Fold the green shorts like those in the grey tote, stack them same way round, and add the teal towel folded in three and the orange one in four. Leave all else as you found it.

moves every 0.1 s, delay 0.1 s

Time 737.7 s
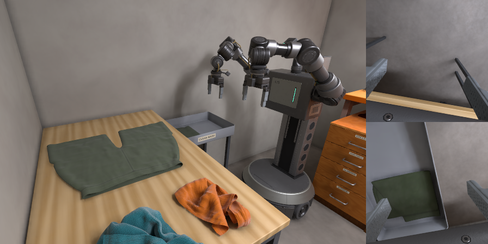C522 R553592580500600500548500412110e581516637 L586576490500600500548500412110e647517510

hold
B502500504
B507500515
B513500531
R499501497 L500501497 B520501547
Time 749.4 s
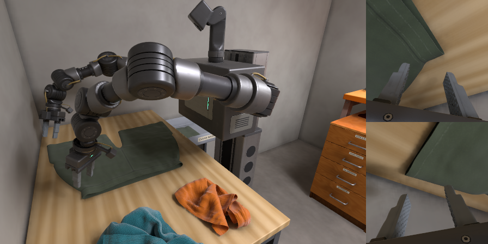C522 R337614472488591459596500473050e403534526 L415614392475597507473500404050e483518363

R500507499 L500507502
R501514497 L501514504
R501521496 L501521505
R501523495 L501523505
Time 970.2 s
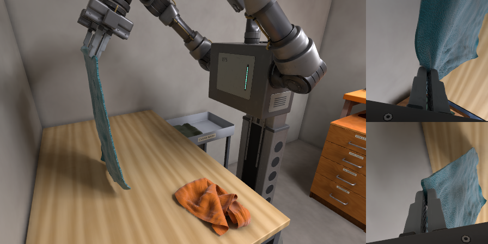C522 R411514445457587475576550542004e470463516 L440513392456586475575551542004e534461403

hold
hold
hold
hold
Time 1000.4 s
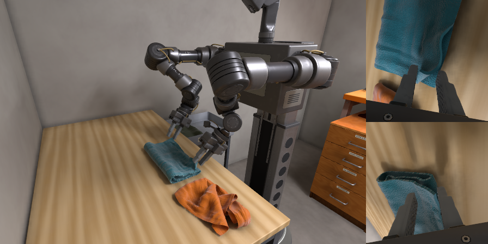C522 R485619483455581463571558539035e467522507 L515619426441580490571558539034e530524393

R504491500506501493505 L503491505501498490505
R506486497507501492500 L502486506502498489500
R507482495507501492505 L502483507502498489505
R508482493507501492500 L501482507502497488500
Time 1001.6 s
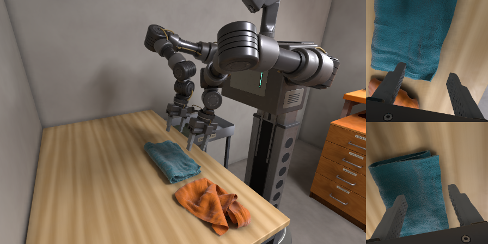C522 R489607474478597486584526547065e468503516 L512607432475596490584527547064e535507389

R495498485504501496500 L486498500501499493500
R497499489503500497500 L491499499501499495500
R499500495
hold
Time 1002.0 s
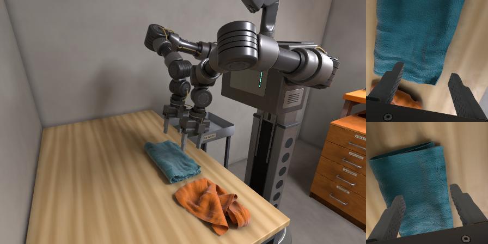C522 R487606469483598491586519548065e468502515 L508606432483598491586519548064e535506389

hold
hold
hold
R501509499500501500497 L500509499500500500497
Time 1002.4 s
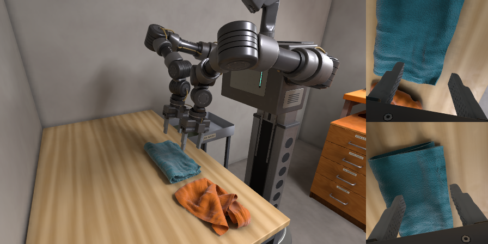C522 R487606470483598490586519548065e468502515 L508606432483598491586519548064e535506389

R501518499501501499495 L501518499500500499495
R502524498 L501524499
R501524498 L500524498
R502524498500500499500e499518493 L501524499500500499500
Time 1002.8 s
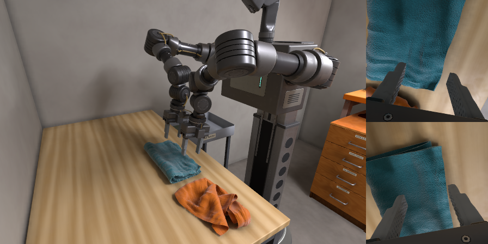C522 R487614469484598492586518547060e467510512 L508615432484598491586518548059e533513389

R502523498501500499495 L502523499501500499495
R502522498501500499500 L501522499
R501521499500500499500 L501521498500500499500
R501514499500500499500 L501514499
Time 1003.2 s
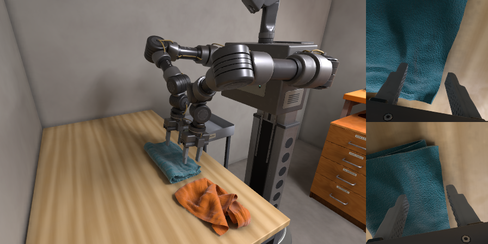C522 R488624468486599493587516547055e467517510 L508624431486599492586517548054e532521389

R500506500 L501506500
hold
hold
L500500500
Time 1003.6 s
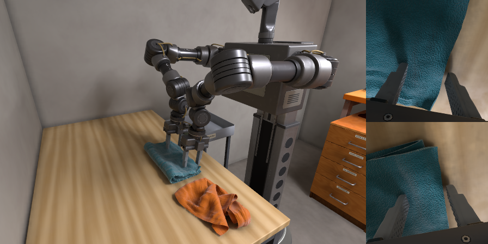C522 R488625468486599493587516547055e467518510 L509625431486599491586516548054e532522389

hold
R500500500 L500500501501500500500
R501501500 L500501501
R501502500500499500500 L500502500
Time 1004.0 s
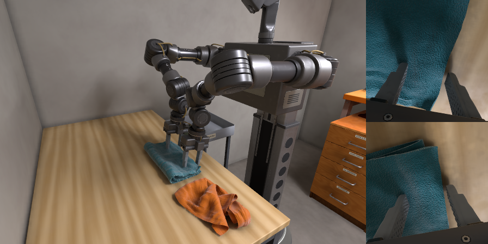C522 R488625468486599493587516547055e467519509 L508625431486599492586516548054e532522388

R500503500
L500502500
R500502500 L500503500
R500502500 L501503500
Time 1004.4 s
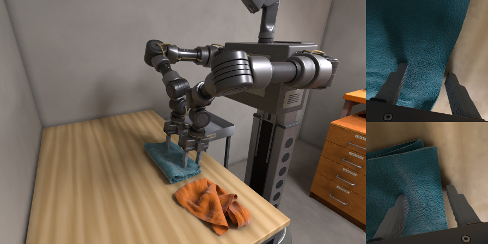C522 R488626468486599492586516548055e467519510 L508626431486599492586516548054e532523388

R500503500 L501502500
R499502499500500501493 L500502500500500500494
R499501499499500502500 L498501499500500501500
R498501499498500502492 L497501498499500502487
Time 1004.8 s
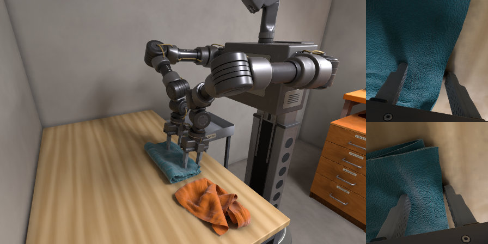C522 R488627468485599492586517548048e467520509 L508627431486599492586516548050e532524388

R497501499498500502500 L497500498498500503500
R497501498499500502492 L497501498498500503492
R497501498499500503500 L497501498498500503500
R497502498499500503493 L497502498499500502493
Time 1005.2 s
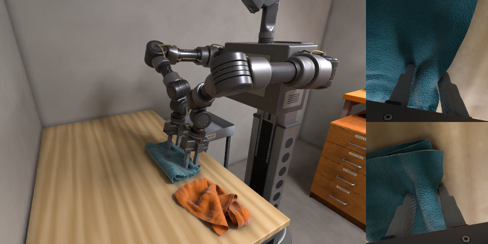C522 R487627467482598490585521548034e467520509 L507627430481598490586521547034e532524389

R497502498498500503500 L497502498499500502500
R497502499498500502493 L497502498499500503493
R497502499499500502500 L497501498498500503500
R497502499499500502493 L497502498498500502493
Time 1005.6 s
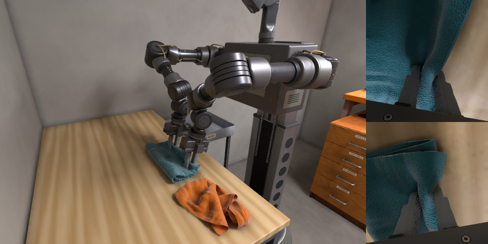C522 R486627467478597487585525547021e467521508 L506627430478597488585525547020e532524390

R496502499499500503500 L496502497498500502500
R496502499499500503493 L496502497499500502492
R495503499499500503500 L496502498499500503500
R495503498499500503495 L496503497499500503495
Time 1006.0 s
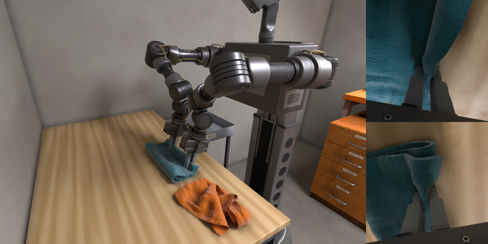C522 R485627466474595485583530547009e468521507 L505627429474596486584529546010e531524391

R495503498499501502495 L497503497498500502495
R496503498499501502500 L497502497498500502495
R497503499
L498503498500500500500
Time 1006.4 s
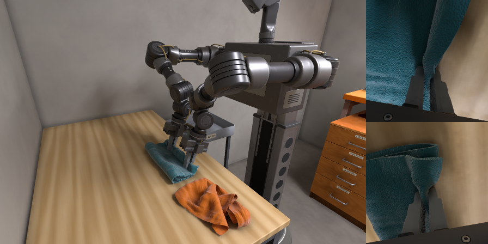C522 R484627465471594484583533546007e468521506 L504627429471594484583533545009e531524392

hold
hold
R498502500
hold
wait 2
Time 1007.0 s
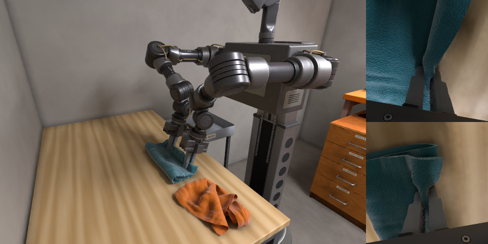C522 R484627466471594484583533546007e468521507 L504627429471595485583533545010e531524392

R498498500500500500500 L499498498
R497494499499500501500 L499493498499500501500
R497491499 L498489498
R498488499499500501500 L499488499499500501500
R498486499500500502500 L499486499499499501500
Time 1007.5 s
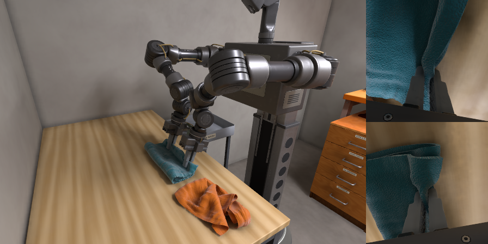C522 R483624465471594483582534545007e468518507 L503624428470594484583534545009e531521392

R497485499500500502500 L499485499
R497485499499500502500 L497484498499500502500
R496484498498500503500 L496484497500501503500
R495484498498500503500 L495483497500501504500
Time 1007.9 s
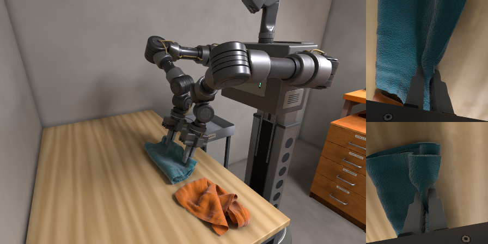C522 R482618465468593482582536545006e468513508 L502618428468593483582536545009e532516391

R494482497499500503500 L495482497500500504500
R493481496499500503500 L494481496499500504500
R492481496498500503500e504482501 L493481495500501503500
R491480496498500503500 L492480494500501503500
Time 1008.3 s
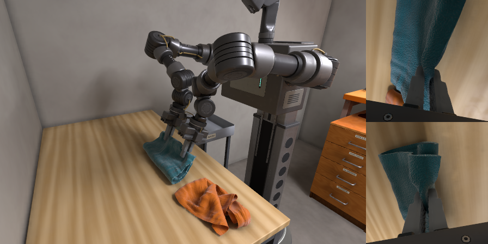C522 R480611463465592480580540545006e469507508 L500611426463591483580540544009e534511389

R492480496498500503500 L492481494500501503500
R495487498 L495488496
L498495498
hold
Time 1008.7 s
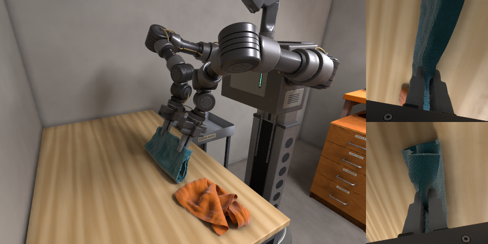C522 R477604462462590479579543544006e470503510 L498604425460590484579543543008e535507387

hold
R499500500
hold
R500500500500501501500
hold
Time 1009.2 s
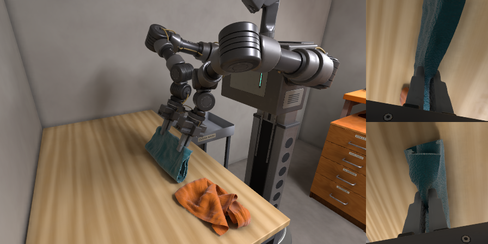C522 R477604462462590478579543544006e470503510 L497604425460590484579543543008e535507387

hold
hold
hold
hold
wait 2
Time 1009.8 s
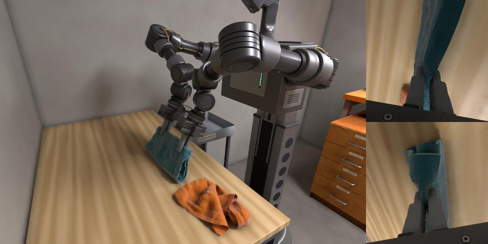C522 R477605462462590479579544543006e470503509 L497604425460590484579543543008e535507387

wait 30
R499487499500498501500 L500487500500498502500
R497474496500497501500 L500474500500496502500
R496466494500496501500 L502467499499495502500e506470506
R498468494500495501500 L504469499499495501500e507471506
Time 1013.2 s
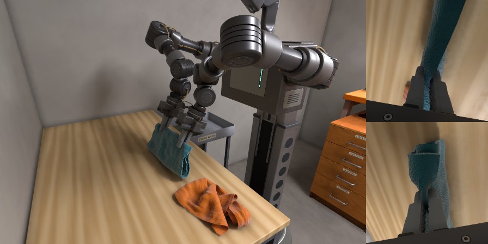C522 R476598461462590478577544545006e471499511 L497598424459590483577544546008e536503388

R497472492500493501500 L504472498500494501500e507475505
R496475490500492501500 L504475497500493501500e507478504
R496479489499492501500 L504479497500493501500e507475508
R497483489499492501500 L506483497500492501500e507473513
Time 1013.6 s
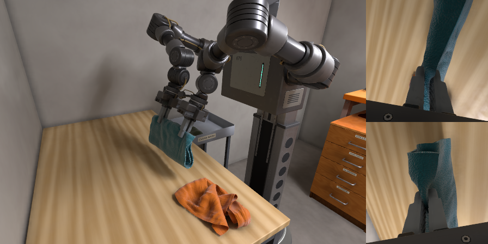C522 R474587457464589474572545553006e472490517 L499587423459589479572546553008e540491391

R497485488499491501500 L507485496500490501500e506476513
R497488486499489501500 L509488496500489501500
R498491482499487501500 L510490495500488501500
R498492478499485501500 L511492494499486501500e502484516
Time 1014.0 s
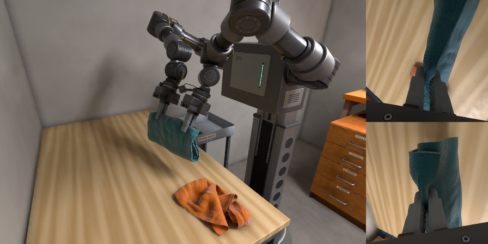C522 R473581452467589468563546562006e472489520 L503581422462588473563547563008e542483395

R498491476499484501500 L513492494499484502500e504478522
R499492475499483501500 L515492494499483502500e504481521
R501492474499482502500 L515492495499483501500e502487515
R502493471499482502500 L515494494499483501500e501491513
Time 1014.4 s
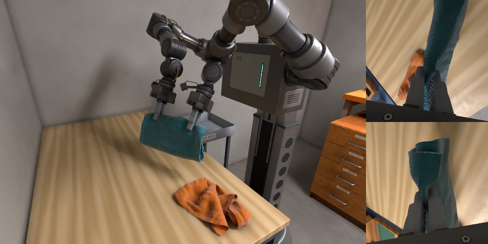C522 R473578442474588460546548575006e471490520 L508578419467587464546549574008e543476402

R502495469499482501500 L513495493499482501500e502488517
R503497470499482501500 L513496493499482501500e503486520
R504497472499483501500 L511496494499483501500e502489517
R505497473498484501500 L511498495499484501500e500495511
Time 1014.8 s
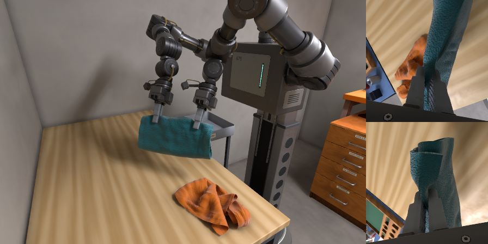C522 R474577430483587454527549583006e471492516 L513576417475586456526550582008e544472409

R505498473498485501500 L510499494499485501500e499499506
R505500473499485501500 L509500493499486500500e498501503
R505500474499486501500 L507501493500487500500e499501502
R505500475499486500500 L507501494500487500500e499501502
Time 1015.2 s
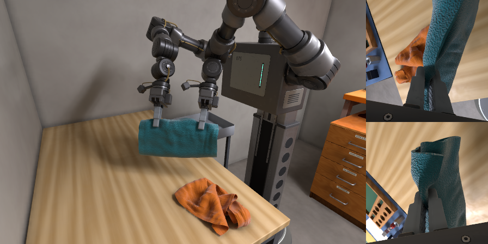C522 R475576419492586450509551586006e472495511 L517576414484585451509551585008e543472411

R506499475499487500500 L507500494499487501500e498502501
R507499475499487501500 L506499494499487501500e498502501
R508500475499487501500 L506499493499487500500
R507500475499487501500 L506500493499487500500
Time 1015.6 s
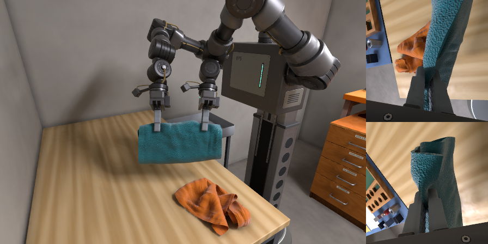C522 R477576410500586449495551586006e474497506 L519576412491585448496552585008e543472412

R507500475499488500500 L505500493499487500500
R508500475499488500500 L504500492499488501500
R508500476499488500500 L504499492499488501500
R508499476499488501500 L504500491500488500500e501498501
